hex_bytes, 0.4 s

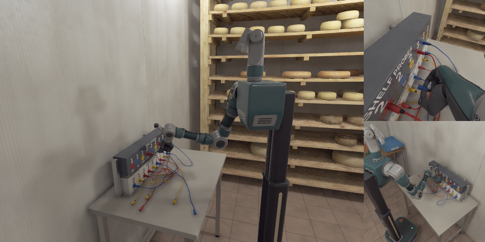R -158 583 1313, -51 86 -4, 33 24 91, 2, tips 18 34 106, 18 57 108, 6 45 65, -10 42 57, -21 41 52. Base. Camera 733, -1 27 96, 100 2 0

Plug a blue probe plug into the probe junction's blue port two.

8EB7F485A7DB7AB825FF7800800800800800800800800800800800800800800800800800800
